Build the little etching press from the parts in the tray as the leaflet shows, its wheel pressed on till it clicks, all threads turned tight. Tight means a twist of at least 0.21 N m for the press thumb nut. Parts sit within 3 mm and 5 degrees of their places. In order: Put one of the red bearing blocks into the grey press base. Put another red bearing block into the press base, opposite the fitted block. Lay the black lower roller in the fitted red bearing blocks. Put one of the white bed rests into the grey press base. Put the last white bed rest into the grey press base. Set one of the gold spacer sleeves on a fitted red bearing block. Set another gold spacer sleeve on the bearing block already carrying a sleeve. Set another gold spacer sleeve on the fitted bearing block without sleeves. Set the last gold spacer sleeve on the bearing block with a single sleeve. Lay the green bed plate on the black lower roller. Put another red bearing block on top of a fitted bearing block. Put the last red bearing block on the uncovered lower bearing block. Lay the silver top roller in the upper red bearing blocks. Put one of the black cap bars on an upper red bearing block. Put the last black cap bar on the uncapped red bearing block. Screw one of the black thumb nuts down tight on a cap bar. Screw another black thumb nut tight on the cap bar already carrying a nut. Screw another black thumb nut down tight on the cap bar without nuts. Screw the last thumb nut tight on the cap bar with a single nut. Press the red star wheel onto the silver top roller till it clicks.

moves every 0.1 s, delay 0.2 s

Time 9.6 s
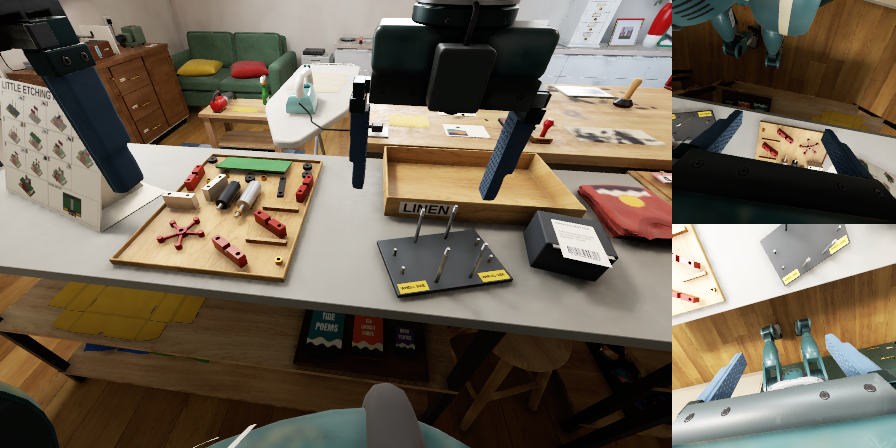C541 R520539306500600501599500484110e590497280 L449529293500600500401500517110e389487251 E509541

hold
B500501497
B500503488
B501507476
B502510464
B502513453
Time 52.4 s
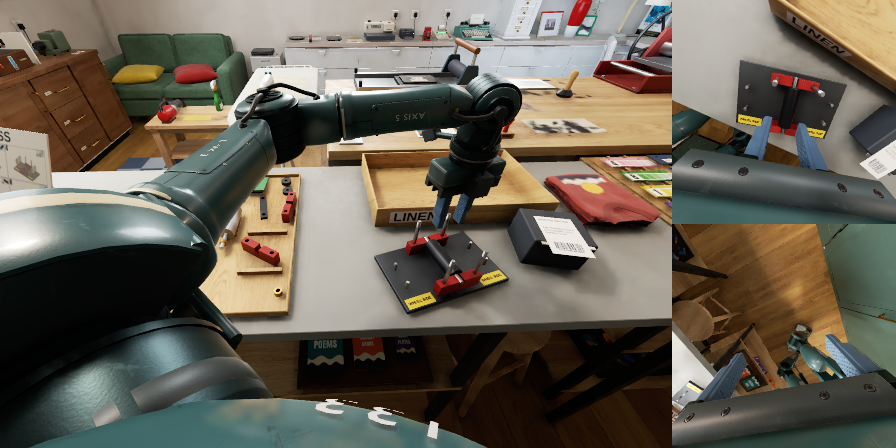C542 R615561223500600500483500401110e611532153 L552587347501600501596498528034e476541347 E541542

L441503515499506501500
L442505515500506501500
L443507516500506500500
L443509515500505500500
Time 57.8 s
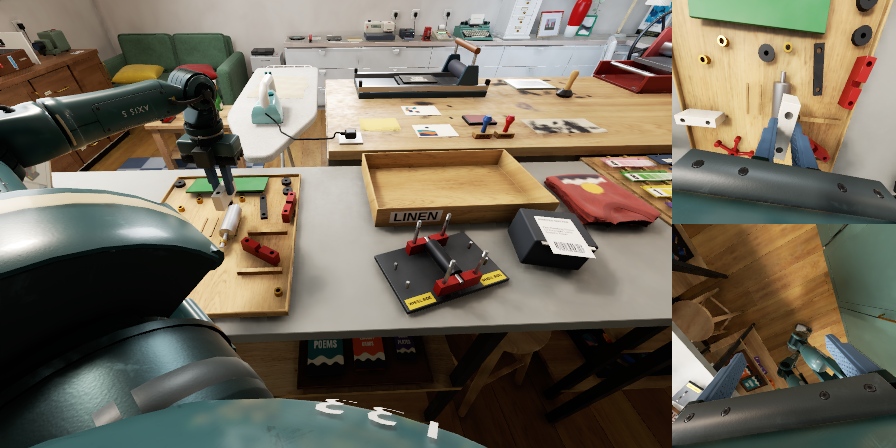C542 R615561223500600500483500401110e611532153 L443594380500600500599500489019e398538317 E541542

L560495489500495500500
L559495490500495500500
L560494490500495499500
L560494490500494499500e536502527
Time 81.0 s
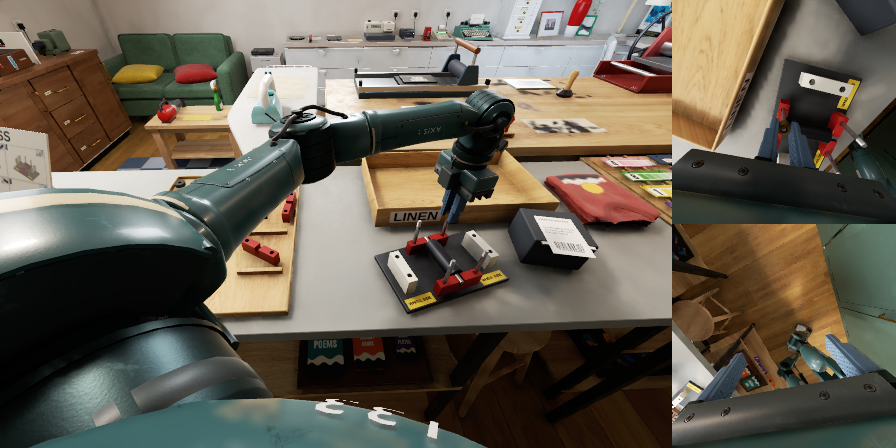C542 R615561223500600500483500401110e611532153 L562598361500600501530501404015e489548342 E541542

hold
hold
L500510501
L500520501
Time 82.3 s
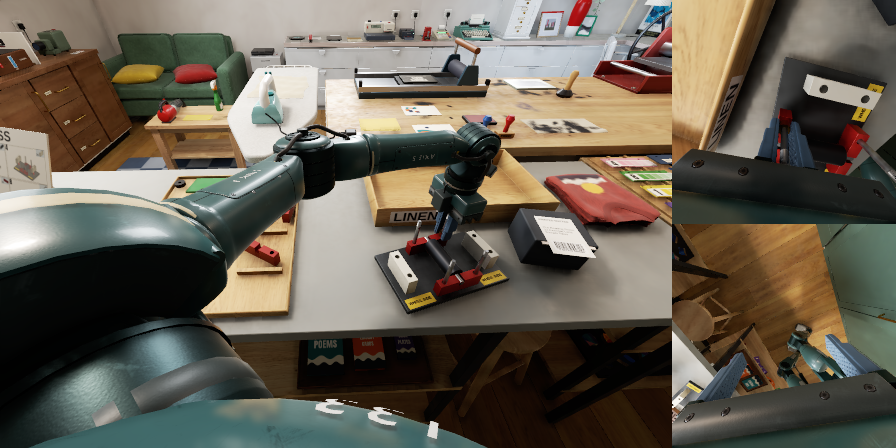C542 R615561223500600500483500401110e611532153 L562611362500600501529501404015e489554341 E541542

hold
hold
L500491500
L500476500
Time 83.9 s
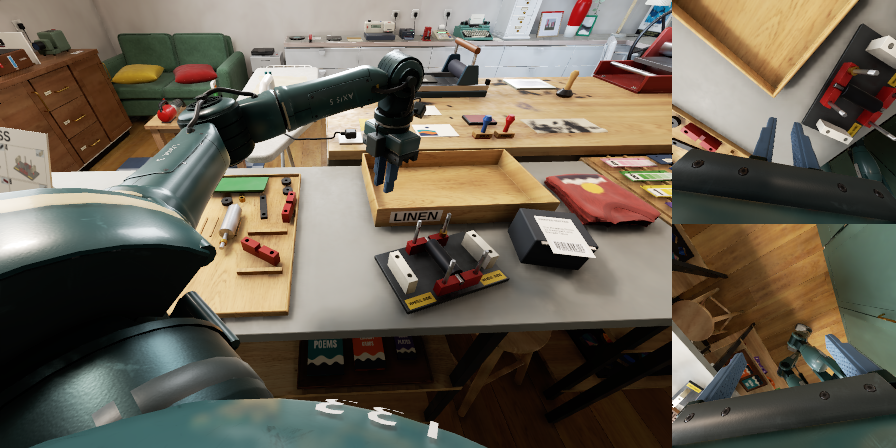C542 R615561223500600500483500401110e611532153 L525587375500600500551500414022e458545348 E541542

L444512519500490500500
L443512519500490501500e463498489
L444511519500490501500e465496487
L444511519500490500500
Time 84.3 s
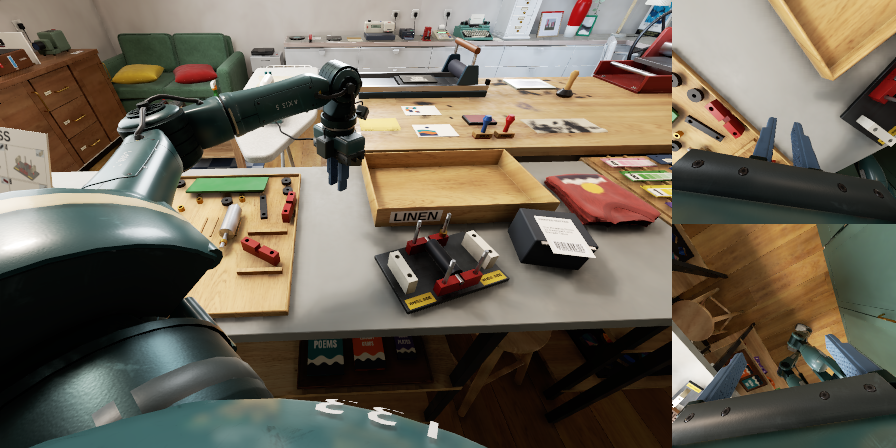C542 R615561223500600500483500401110e611532153 L501593384500600500563500422022e439546345 E541542

L443512519500490500500
L443512520501490500500
L443512519501491501500
L444511519500491501500
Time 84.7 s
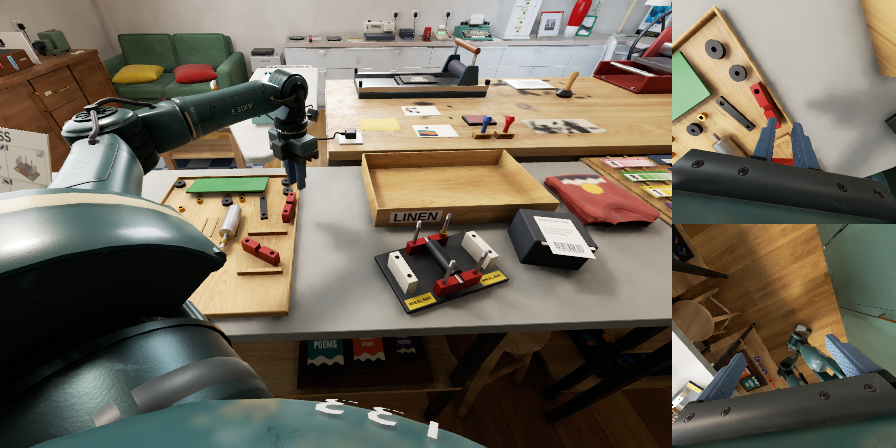C542 R615561223500600500483500401110e611532153 L476598393500600500574500432022e425545339 E541542

L445511519500490500500
L445511519500490500500
L451510516501492500500
L463507512501494500500
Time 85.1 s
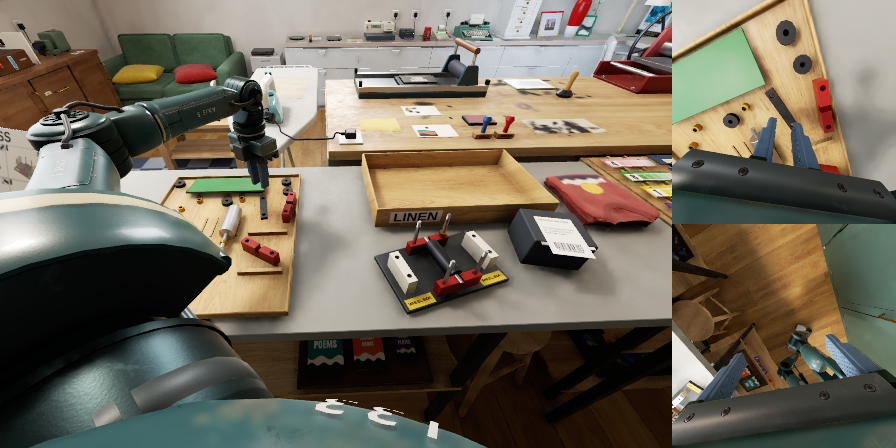C542 R615561223500600500483500401110e611532153 L452603401500600500583500444022e418545335 E541542

L478504507500496501500
L491502503500498501500
hold
hold
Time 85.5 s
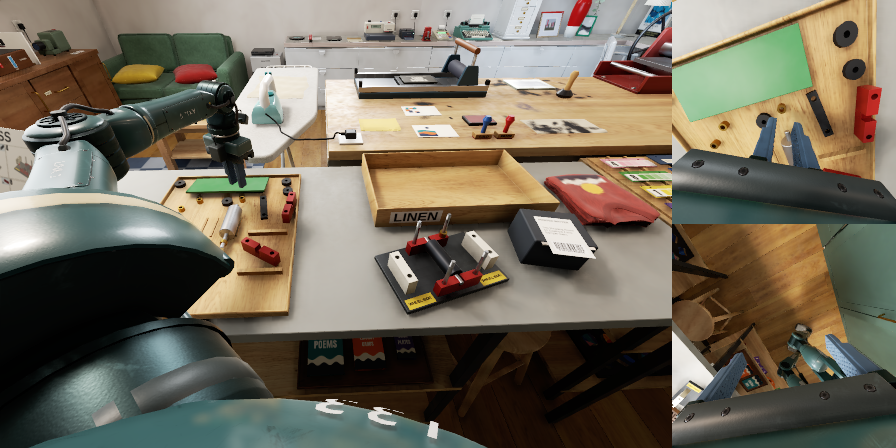C542 R615561223500600500483500401110e611532153 L439606406500600500587500451022e417545334 E541542

hold
L501511503
L501522505501500499500
L500527504
L499526502
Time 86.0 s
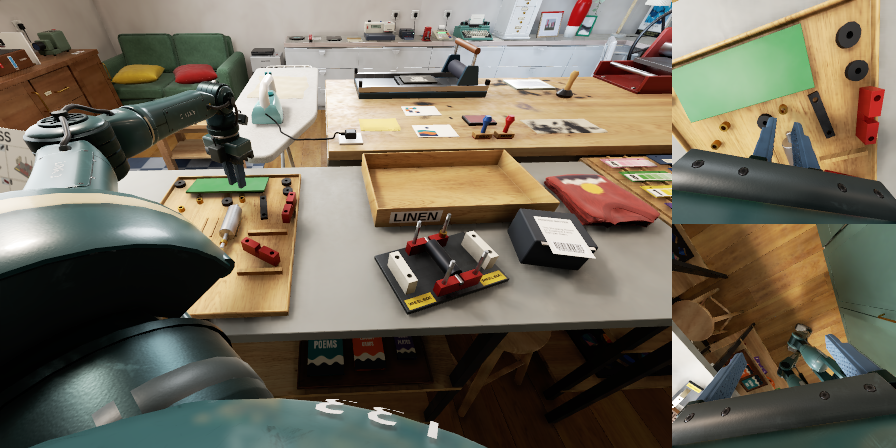C542 R615561223500600500483500401110e611532153 L439608407499600500587501451022e417546335 E541542

L500521500
L500514500
L500506500
hold
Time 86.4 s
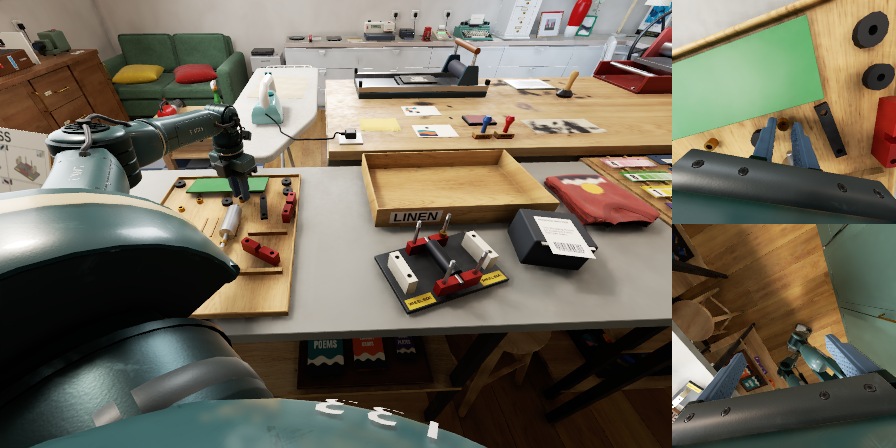C542 R615561223500600500483500401110e611532153 L439619408501600501587500451022e419549336 E541542

L500500500
L500500500500500500488
hold
hold
hold
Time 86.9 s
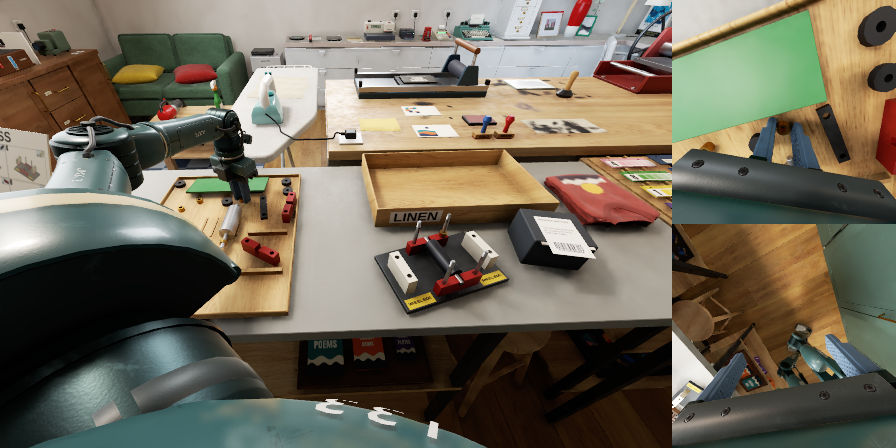C542 R615561223500600500483500401110e611532153 L439620408501600501587500451021e420549336 E541542

hold
L500500500500500500494
hold
L500500500500500500504
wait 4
L500484500
L502467499
L509456496500502500500
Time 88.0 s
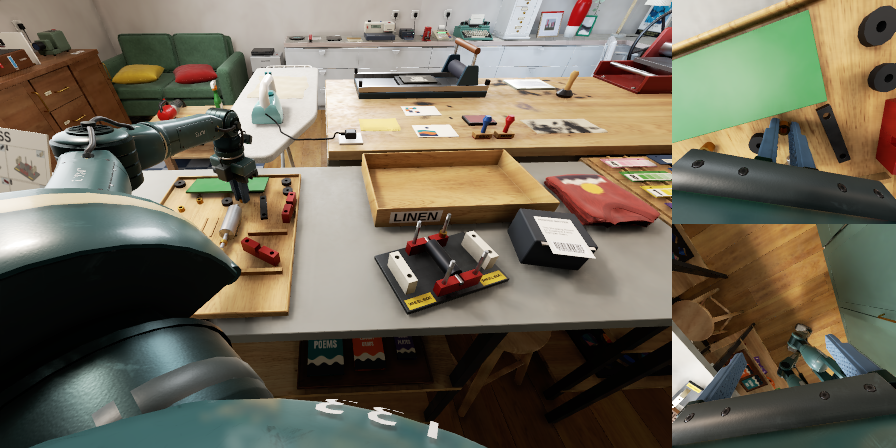C542 R615561223500600500483500401110e611532153 L439620408501600501587500451015e420549336 E541542

L520456491499504500500
L536469484499507500500
L549485478500510500500
L556494475500512500500
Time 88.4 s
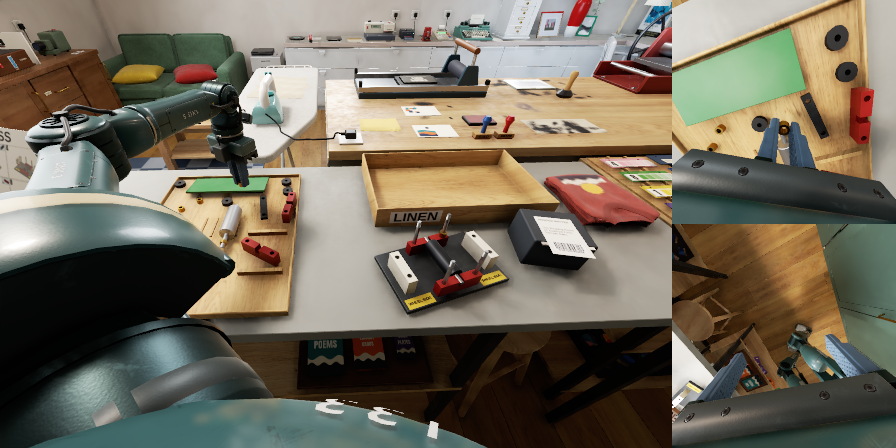C542 R615561223500600500483500401110e611532153 L443604406500600501586500448015e417545335 E541542

L557495474499512500500e509499507
L557495474499511500500e513498509
L557494475499511500500
L557495474499511500500
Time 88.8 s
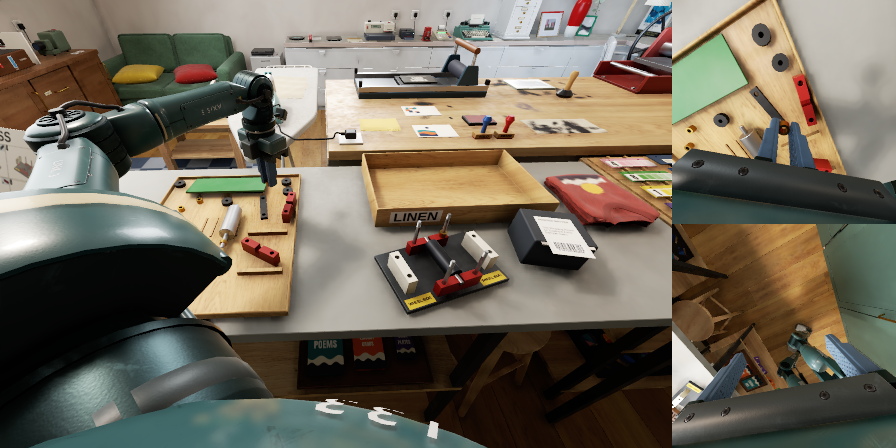C542 R615561223500600500483500401110e611532153 L465599395500600501576501435015e418544335 E541542

L557495474500511499500
L557494474500512499500
L557494475499512500500
L557494475499511500500
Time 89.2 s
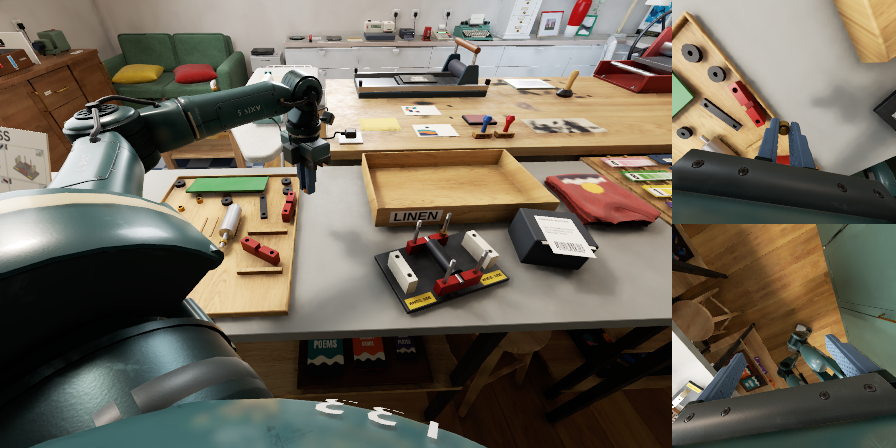C542 R615561223500600500483500401110e611532153 L489596383500600501564501423015e427545340 E541542

L556494474500511500500
L556494474500511499500
L557495474500511500500
L556496474500511500500
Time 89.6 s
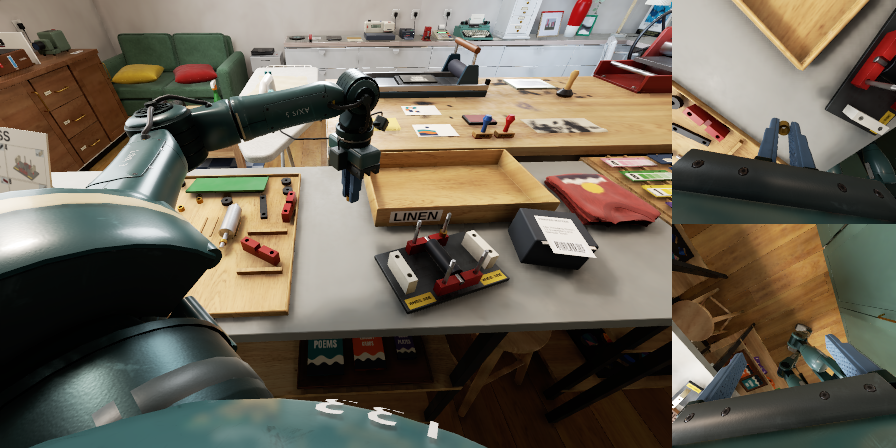C542 R615561223500600500483500401110e611532153 L513593372500600500550500413015e443546346 E541542

L554497475500511500500
L543497480500509499500
L530499486500506499500
L515500493500503500500
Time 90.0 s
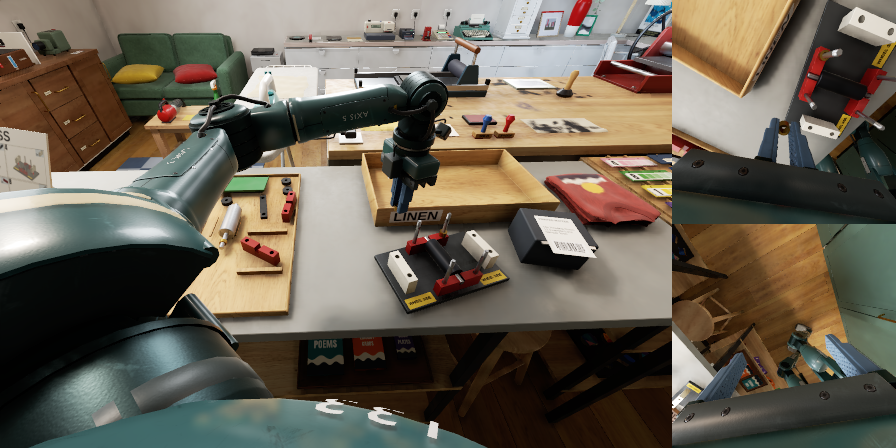C542 R615561223500600500483500401110e611532153 L537591360499600500535501406015e463547348 E541542

L505500498
hold
hold
hold
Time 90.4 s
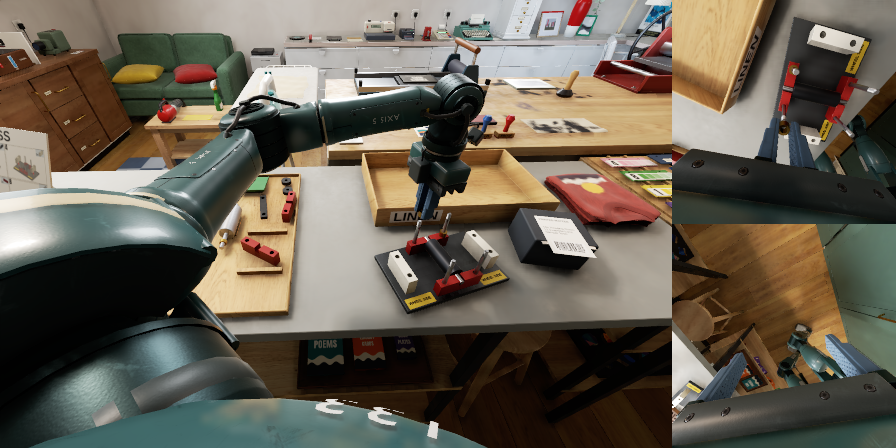C542 R615561223500600500483500401110e611532153 L545591356499600501529501404015e471547347 E541542

hold
L499504499500500499500
L499508499
L499510500500500499500
L500509500
L500509499
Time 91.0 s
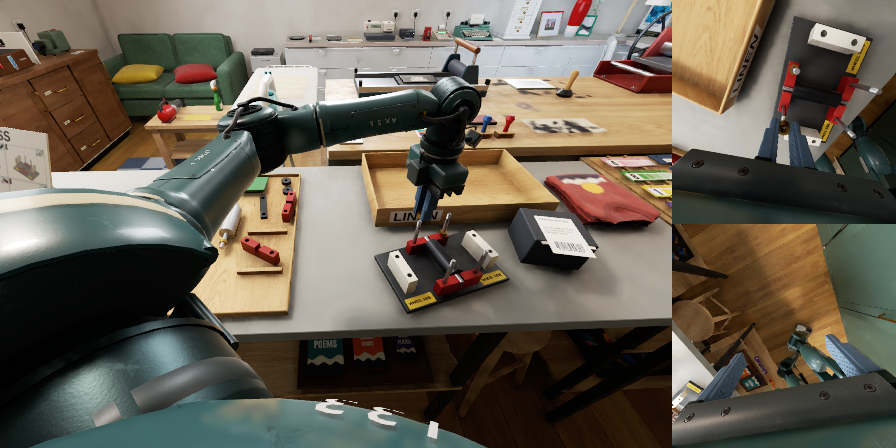C542 R615561223500600500483500401110e611532153 L545592356500600501529500404015e470547347 E541542

L500510499
L500510500
L500509501
L500506500
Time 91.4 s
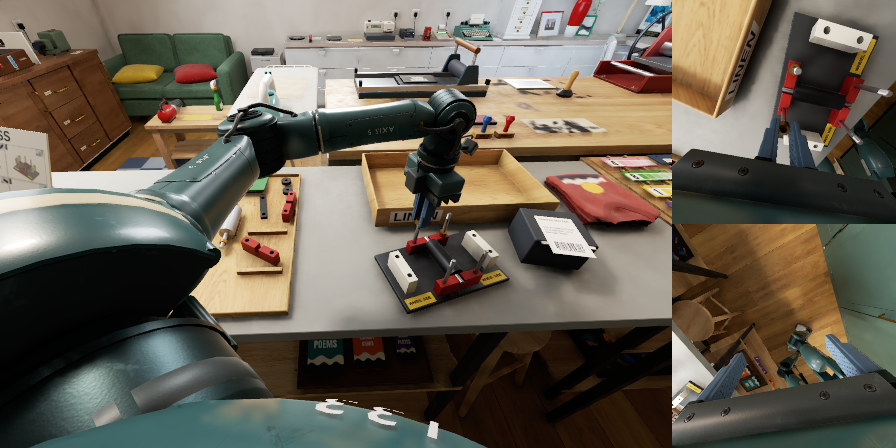C542 R615561223500600500483500401110e611532153 L545596356501600500529500404015e469549347 E541542

hold
hold
hold
L500510500
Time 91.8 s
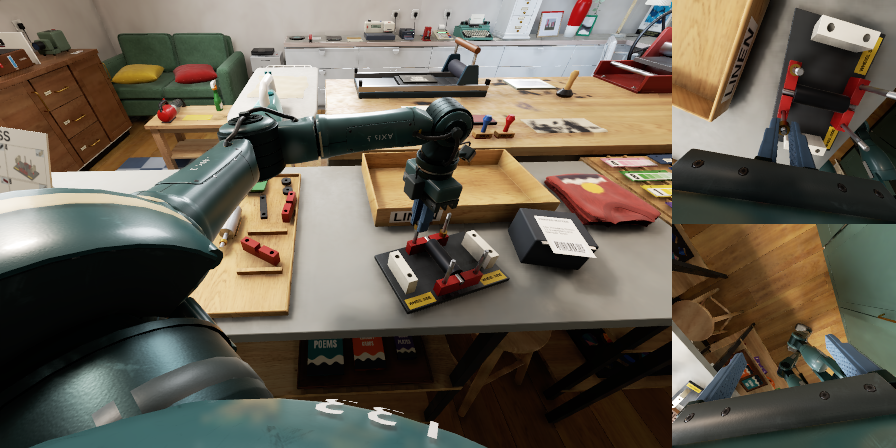C542 R615561223500600500483500401110e611532153 L545599356501600501529500404015e469550347 E541542

L500519500
L501523500
L501521501
L500516500
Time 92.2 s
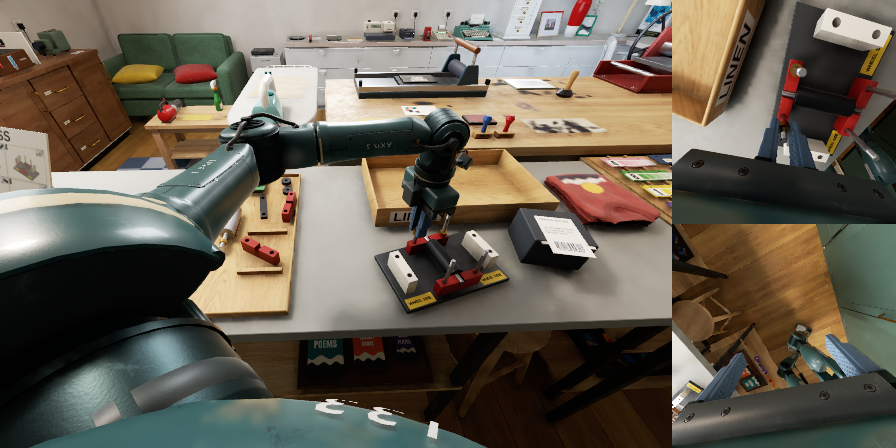C542 R615561223500600500483500401110e611532153 L545604356501600500529500404015e469552347 E541542

L500510500
hold
hold
L500501500
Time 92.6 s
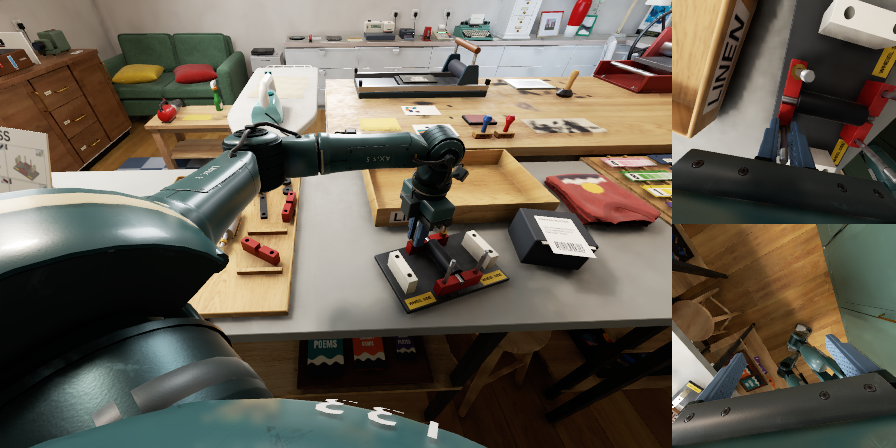C542 R615561223500600500483500401110e611532153 L545610356501600500529500404015e470555346 E541542

hold
L500501500500500500510
L500501500500500500508
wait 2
L500497500
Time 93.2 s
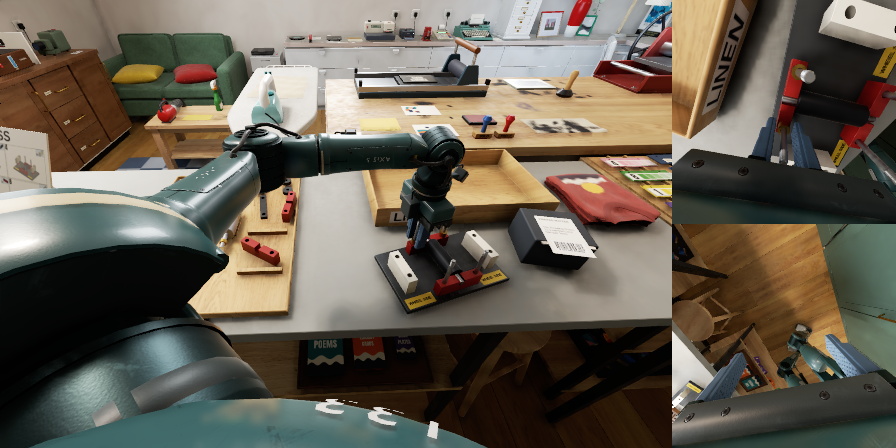C542 R615561223500600500483500401110e611532153 L545610356501600500529500404024e470555346 E541542

L500484500
L500468500e501482503
L500455500
L497449501
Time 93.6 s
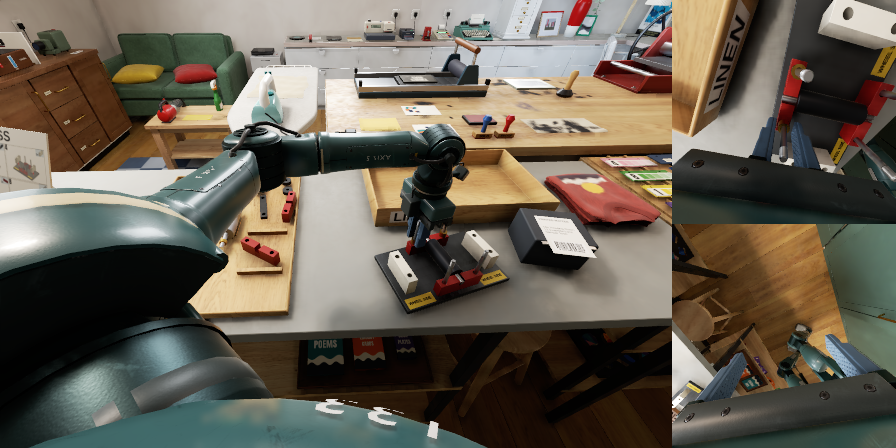C542 R615561223500600500483500401110e611532153 L545608356501600500529500404023e469554346 E541542

L482457506499501500500
L464470513499502501500
L451487518499503501500
L445499520499504501500
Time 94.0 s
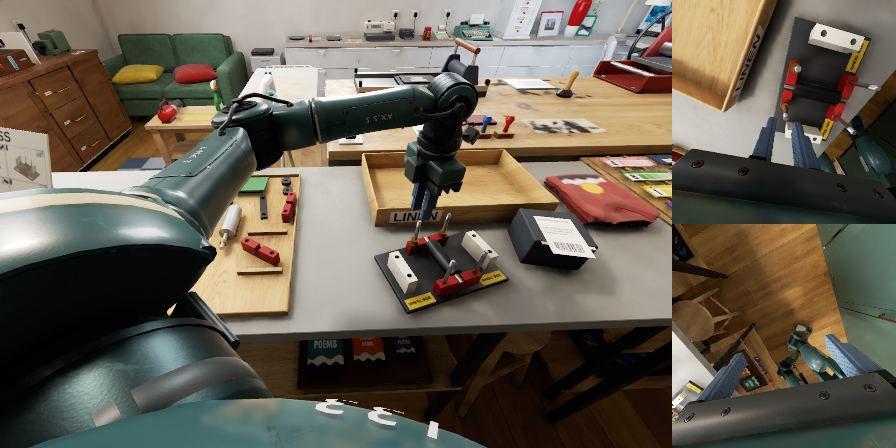C542 R615561223500600500483500401110e611532153 L542589357501600501529500404023e467545348 E541542

L443507520500504501500
L443509520500503500500
L444509521500503500500
L444510521500503500500
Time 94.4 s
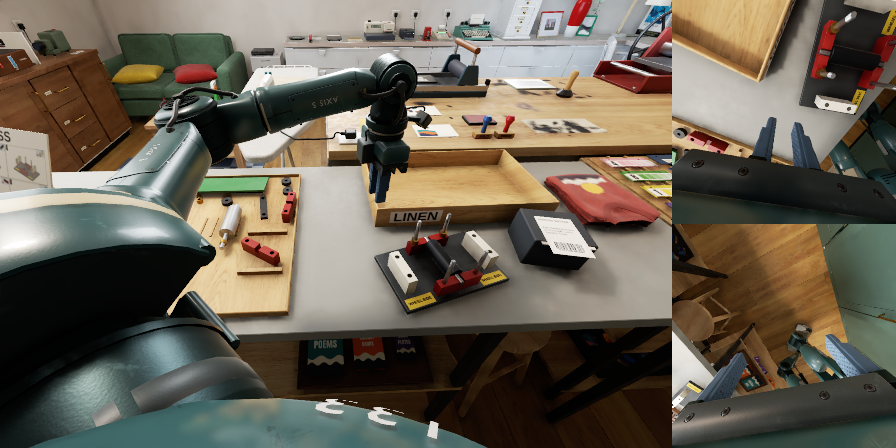C542 R615561223500600500483500401110e611532153 L520587365500600500524500403023e447544347 E541542

L444510520500504500500
L443510520500504500500
L443509520500503501500
L443509520500503501500
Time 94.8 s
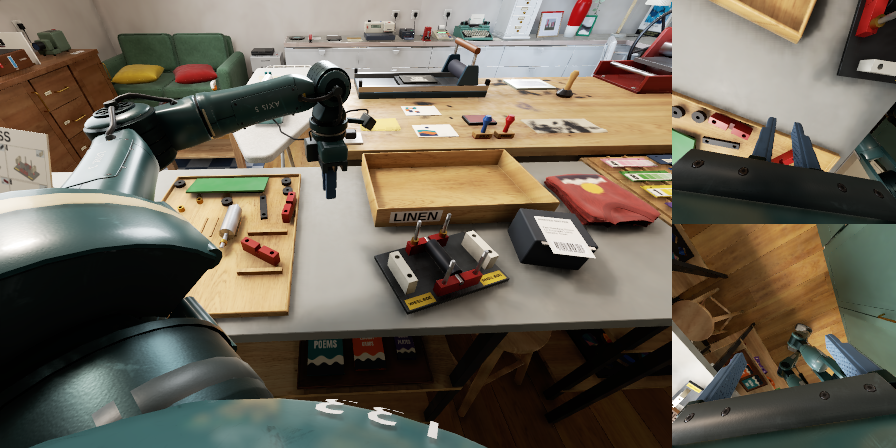C542 R615561223500600500483500401110e611532153 L496591374500600500519500402023e428545341 E541542

L443510520500503500500
L444510520500504500500
L444510520500504500500
L444509520500503500500
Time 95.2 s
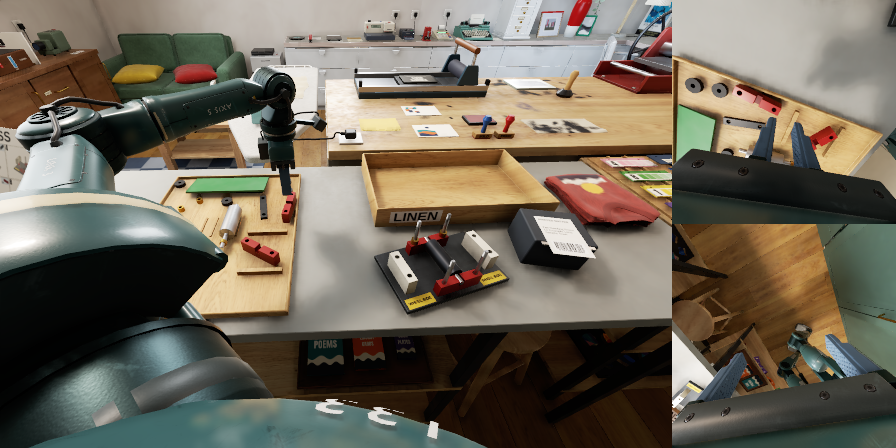C542 R615561223500600500483500401110e611532153 L471595384500600500514500401023e415543333 E541542

L444509519500503500500
L444509519500504501500
L444510520500504501500
L444510520500504500500
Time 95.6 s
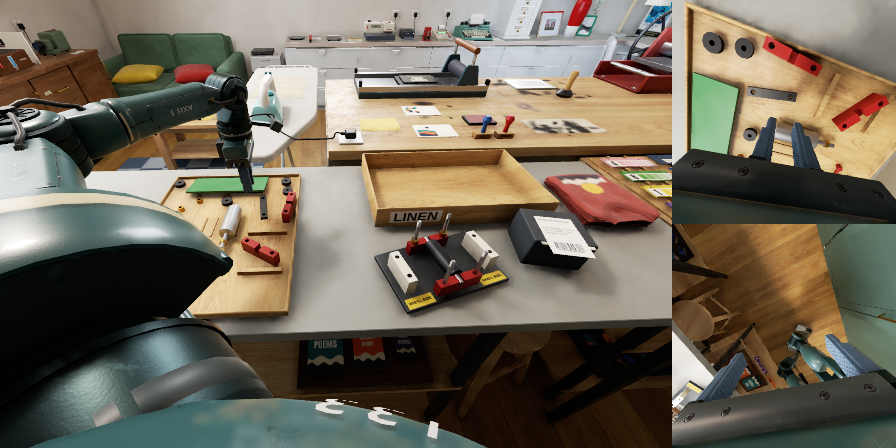C542 R615561223500600500483500401110e611532153 L447599393500600499509499400023e408542328 E541542

L445510519501503500500
L448509518501503500500
L458507515500503500500
L471505510
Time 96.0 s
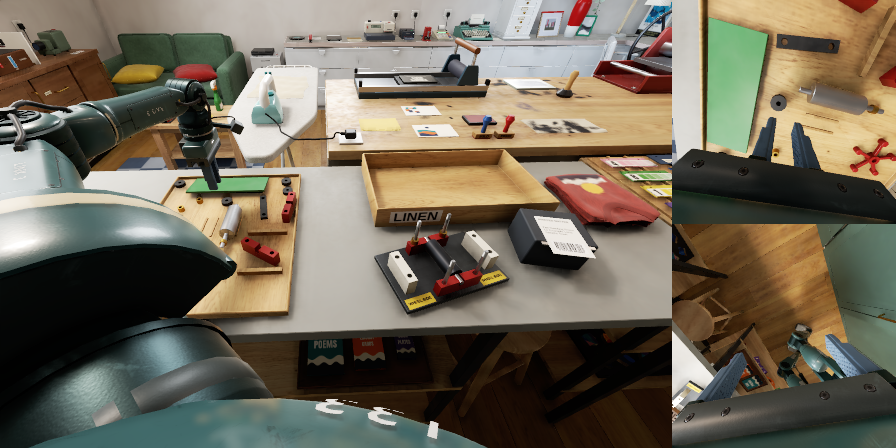C542 R615561223500600500483500401110e611532153 L423604402500600500504500400023e409542328 E541542

L486503506
L496501502501501501500
hold
hold
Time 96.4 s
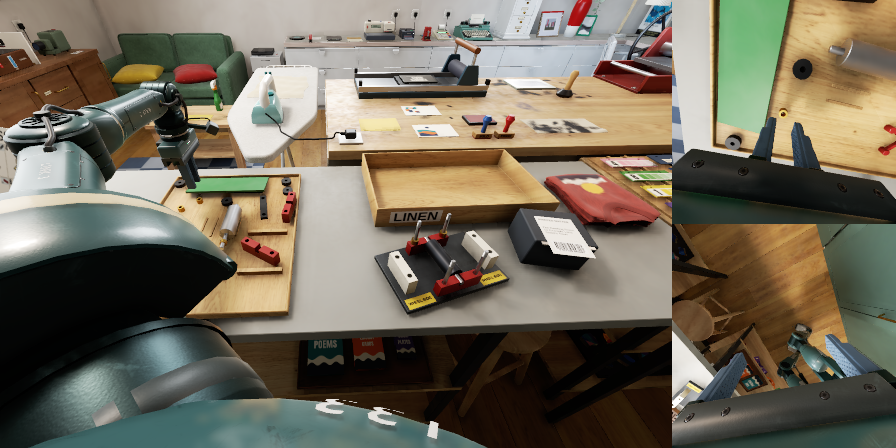C542 R615561223500600500483500401110e611532153 L410606407500600499501499400023e414545332 E541542

L500511500500500500503
L499521500
L499526500
L499525500
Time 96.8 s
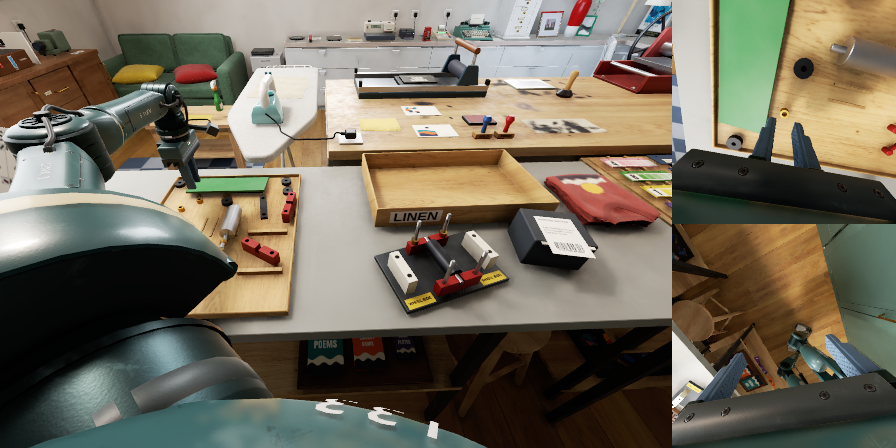C542 R615561223500600500483500401110e611532153 L410608407500600500500500400026e413545332 E541542

L500520500
L500514500
L500507500
hold
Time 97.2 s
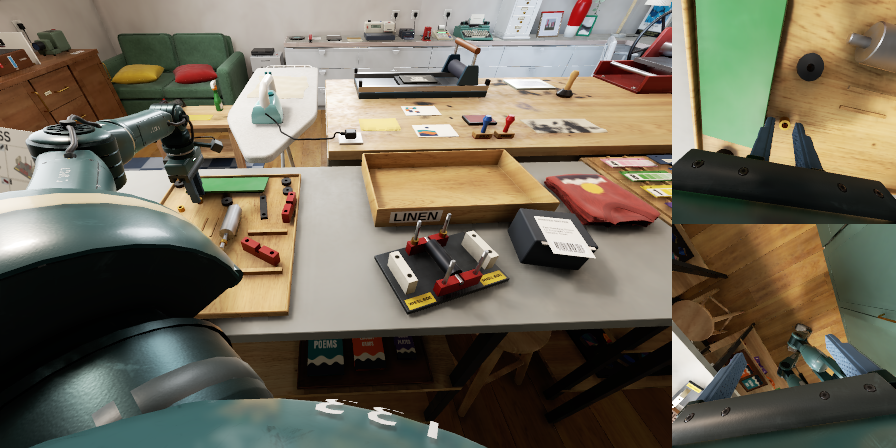C542 R615561223500600500483500401110e611532153 L409618407500600500501500400026e416548333 E541542

hold
L500500500500500500484
L500500500
hold
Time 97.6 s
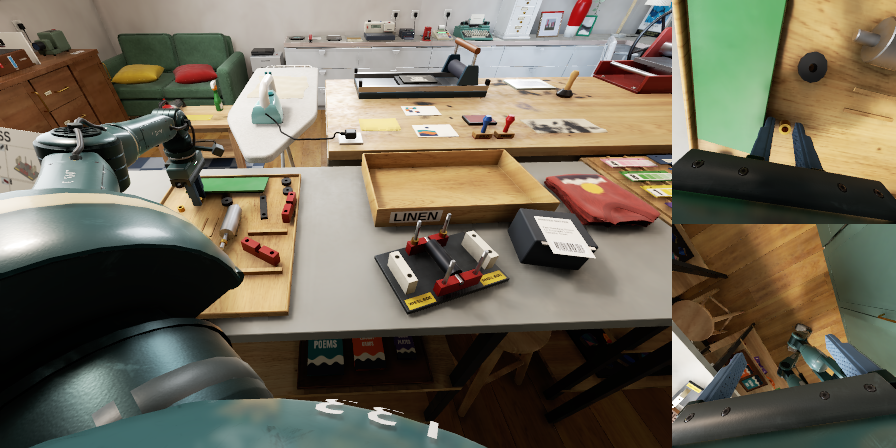C542 R615561223500600500483500401110e611532153 L409620407500600500501500400026e416549334 E541542

hold
hold
L500500500500500500494
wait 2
L500485500
L502469499
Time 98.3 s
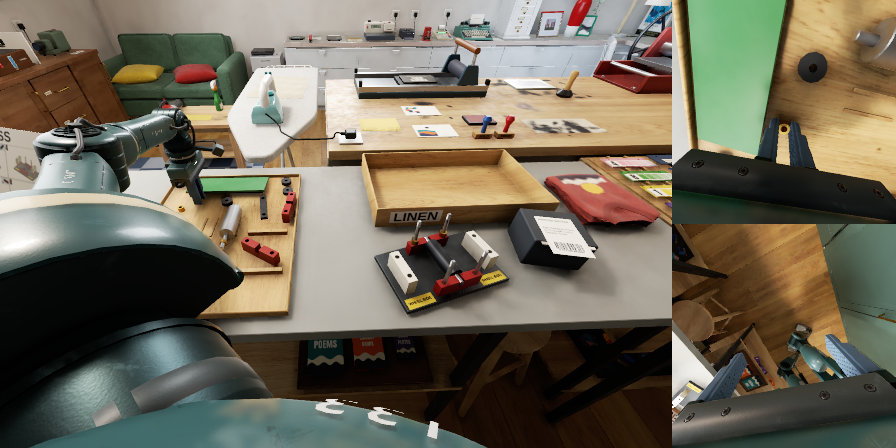C542 R615561223500600500483500401110e611532153 L409620407500600500501500400015e416549334 E541542

L508457496
L517457493500499500500
L532469487500498500500
L546485481500497500500
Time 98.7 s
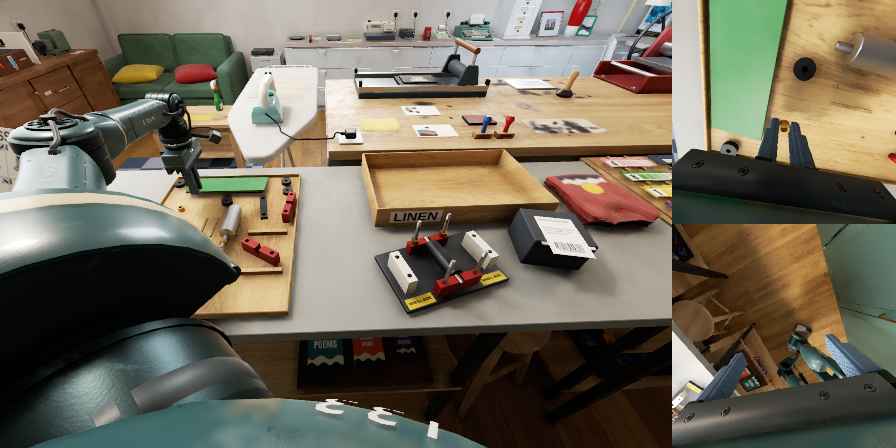C542 R615561223500600500483500401110e611532153 L411609406500600500500500400015e412545331 E541542

L554493478500497500500
L556496478499497499500
L556497477499497499500
L556497477500497499500
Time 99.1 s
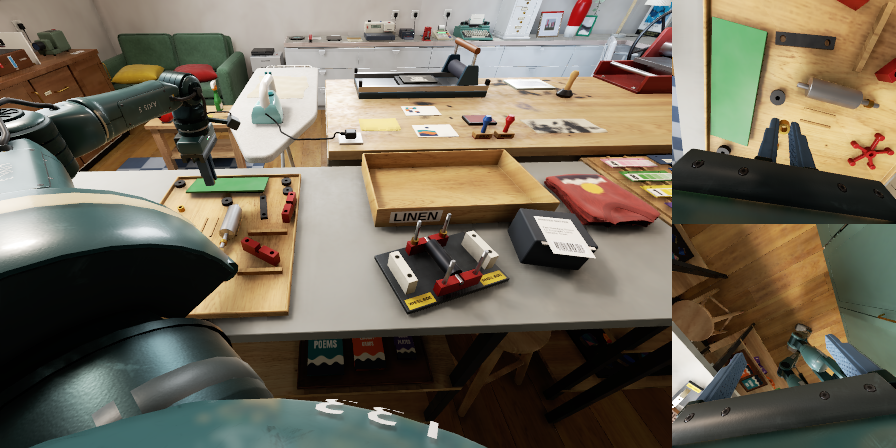C542 R615561223500600500483500401110e611532153 L428600399499600501504501400015e406541326 E541542

L555496477500497500500
L555496477499497500500
L556496477499497499500
L556496477500497499500
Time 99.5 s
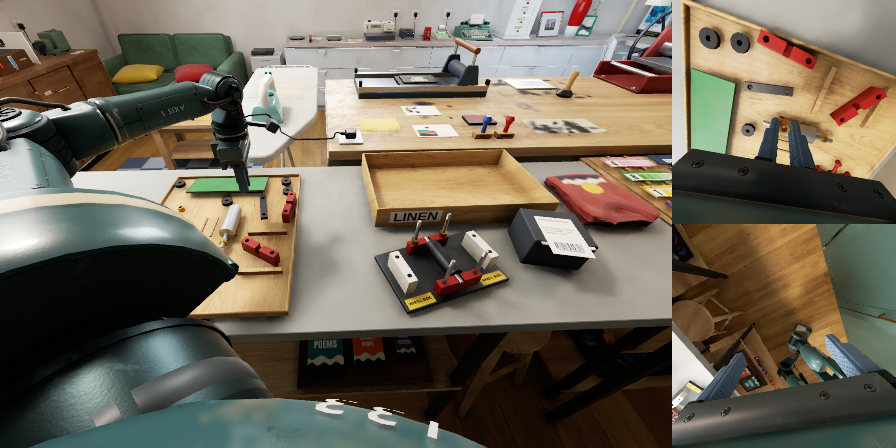C542 R615561223500600500483500401110e611532153 L452598388500600501509501400015e407541327 E541542

L555496477500497500500
L555496477500497500500e524505518
L555496477500497500500
L555495477
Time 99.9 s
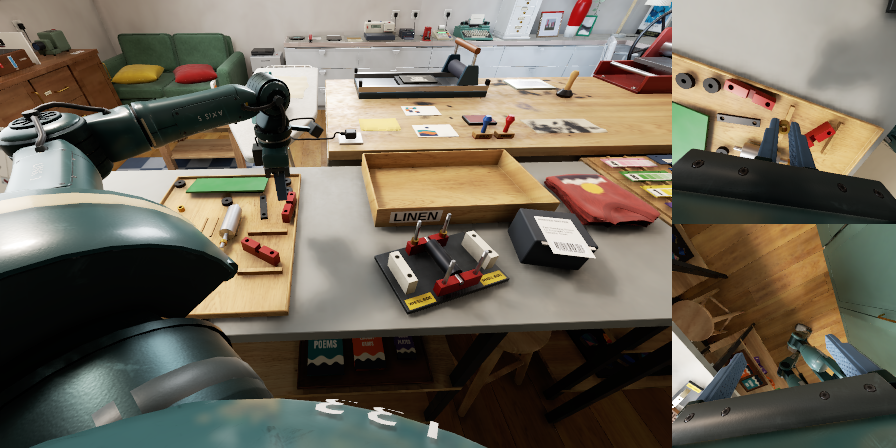C542 R615561223500600500483500401110e611532153 L475596377500600500513500401015e414545333 E541542

L555496477500498500500
L556496477500497499500
L555496476500497499500
L555496476500497500500
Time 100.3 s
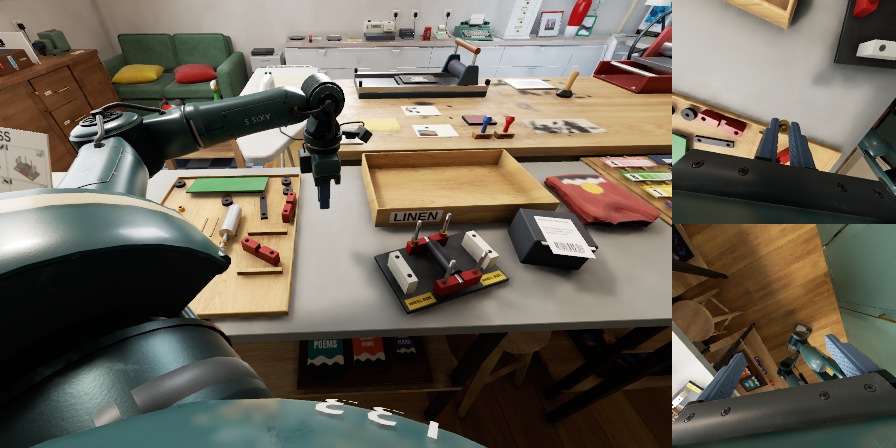C542 R615561223500600500483500401110e611532153 L499594367500600501516501401015e428547341 E541542

L555496477500497500500
L555497477500497500500
L555497476500497500500
L555498476500497499500
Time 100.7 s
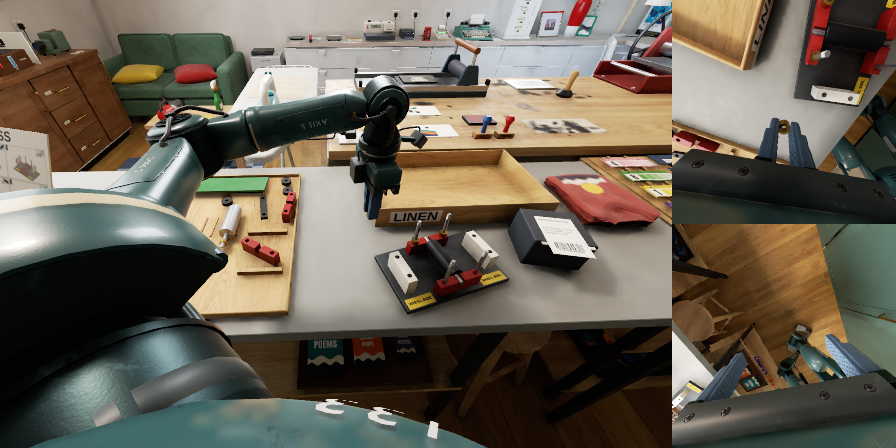C542 R615561223500600500483500401110e611532153 L522592356500600501521501402015e448550347 E541542

L555500476500497499500
L554500477500497500500
L554500477500497500500
L551500477
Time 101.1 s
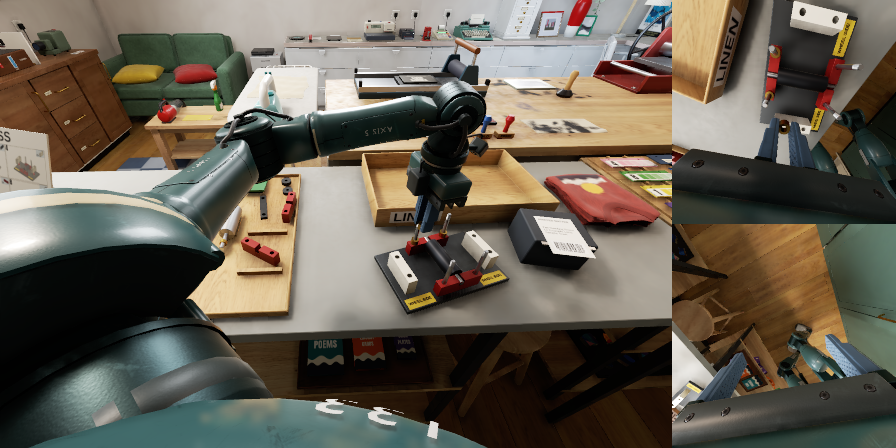C542 R615561223500600500483500401110e611532153 L546591346500600500525500403015e471551346 E541542

L541500482500498499500
L529500487
L515501494
hold
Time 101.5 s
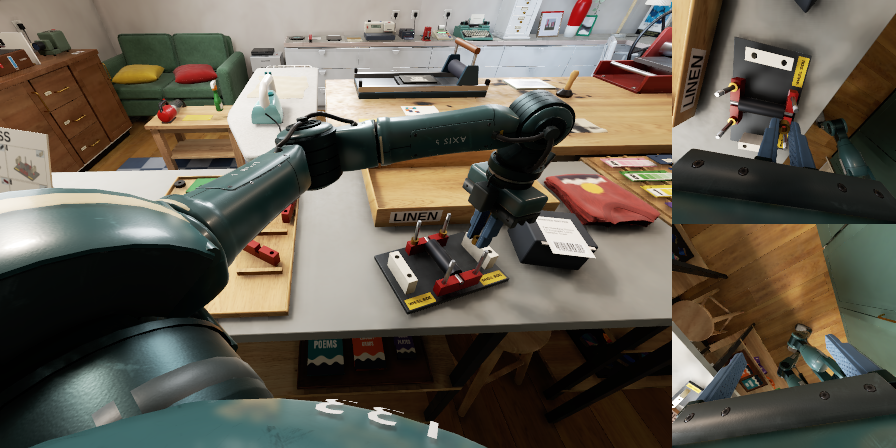C542 R615561223500600500483500401110e611532153 L567591336500600500529500404015e492550340 E541542

L500500500
hold
hold
hold
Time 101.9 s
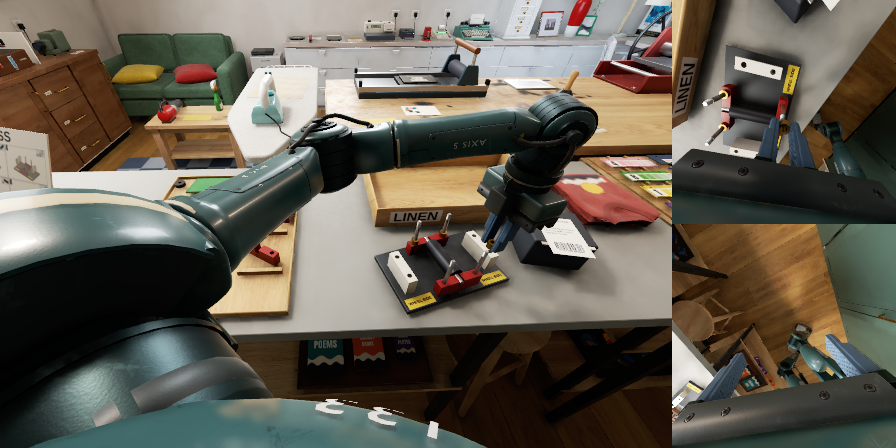C542 R615561223500600500483500401110e611532153 L571591334500600500529500404015e496550339 E541542

L499505502
L498510502
L499513502
L500512501501500500500
L500512500
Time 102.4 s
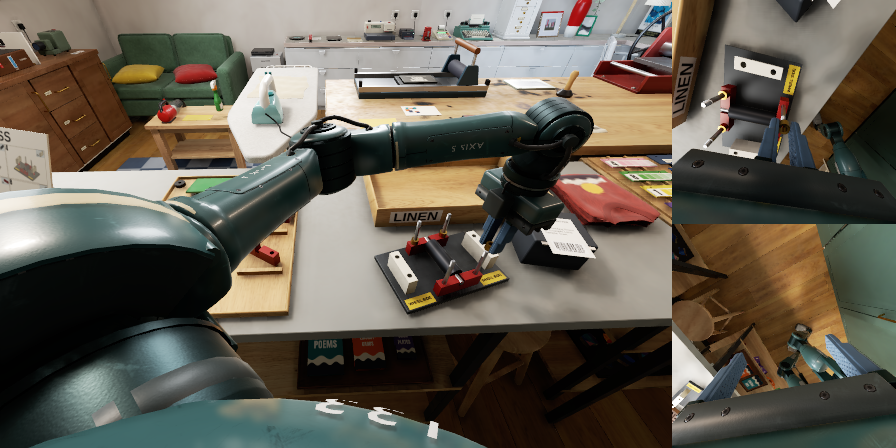C542 R615561223500600500483500401110e611532153 L570593335500600500529500404015e496551339 E541542

L500512500
L500508500
hold
hold
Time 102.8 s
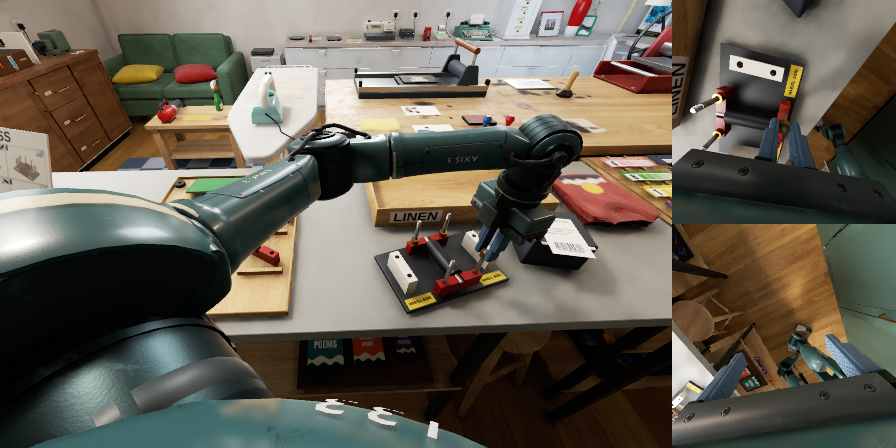C542 R615561223500600500483500401110e611532153 L571598335500600501530501404015e495553339 E541542

L500510500
L500520500
L500524500
L500521500
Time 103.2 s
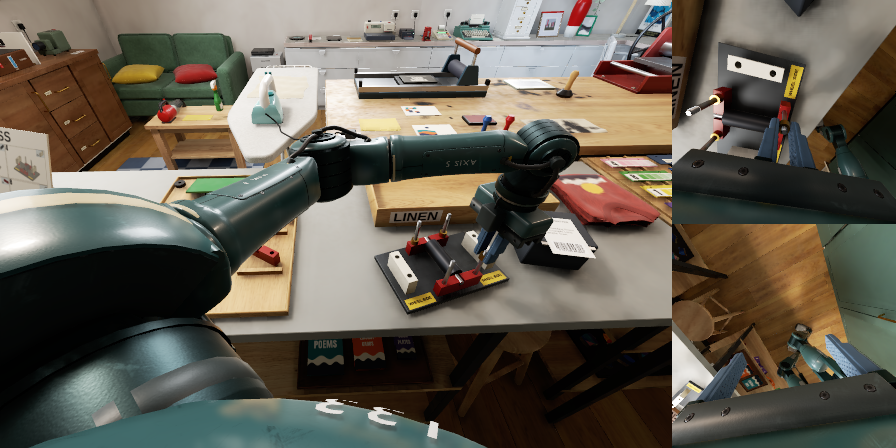C542 R615561223500600500483500401110e611532153 L571600335500600501530501404015e495554339 E541542

L499516500
L499510500
L499505500
hold
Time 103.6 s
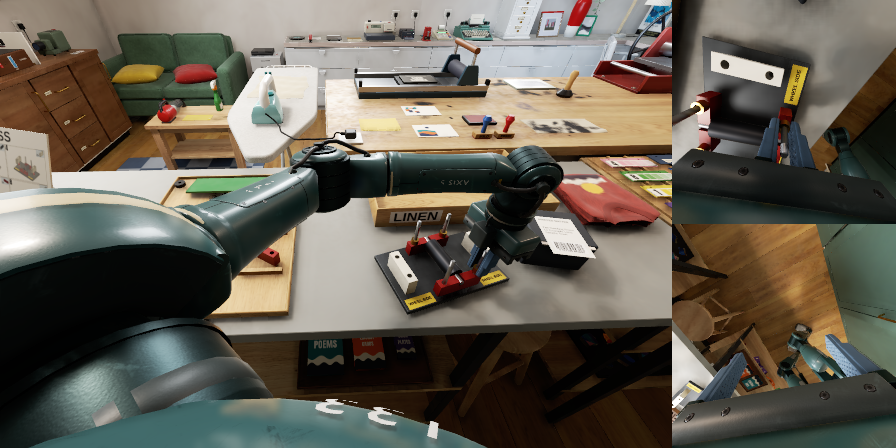C542 R615561223500600500483500401110e611532153 L571609335501600501529500404015e495558338 E541542

hold
L500500500500500500500
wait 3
L500500500500500500510
L500500500500500500507
hold
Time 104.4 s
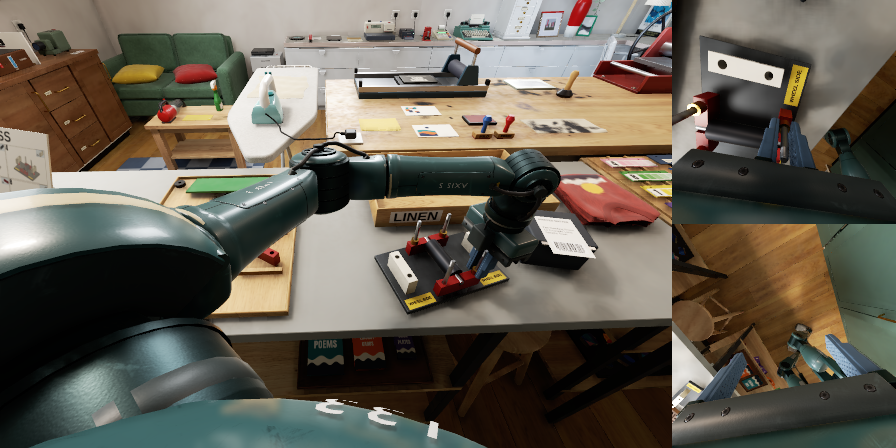C542 R615561223500600500483500401110e611532153 L571610335501600501529501404015e494559338 E541542

hold
L500495500
L500481500
L500466499
